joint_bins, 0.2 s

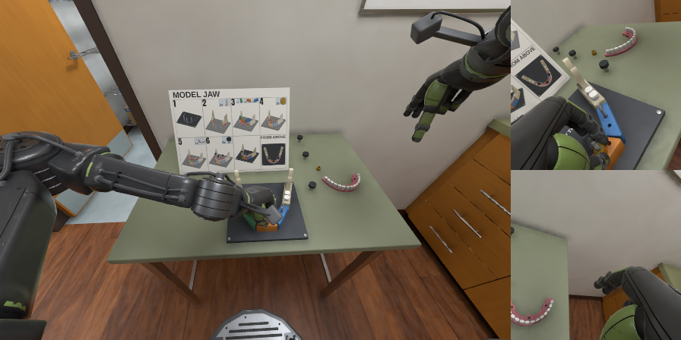R joints 122 69 -86 110 -104 104 -116, 441 -373 1155, 1 0 -100, 87 -50 1, 96, tips 15 -11 123, 24 103 125, 6 104 125, -10 40 68, -21 39 61. L joints 95 27 -102 129 49 -60 89, 357 -47 919, -10 -20 -97, -86 51 -2, 7, tips 15 -36 124, 24 -56 125, 6 -58 125, -10 -43 56, -22 -41 51. Torso joints 382. Base. Head -3 44. Camera 104 -6 1354, 72 -3 -70, -5 -100 0

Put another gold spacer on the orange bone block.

120 125 125 129 123 120 134 203 128 133 128 128 124 128 128 123 128 128 128 128 128 128 128 128 128 128 128 128 128 128 21 128 137 130 129 122 130 128 123 129 128 128 128 128 128 128 128 128 128 128 128 128
